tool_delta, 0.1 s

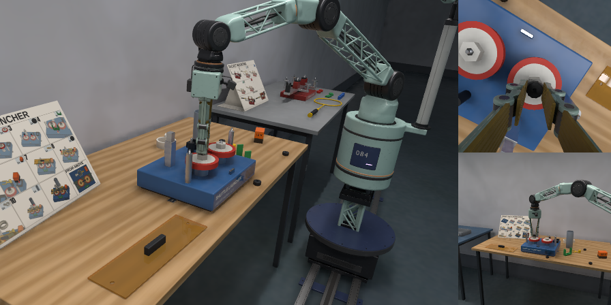R -47 405 1105, -1 100 -1, -7 -1 -100, 28. Base. Camera 570, 3 36 93, 100 -9 0

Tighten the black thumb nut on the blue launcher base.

R503498500501501542472 B500500500
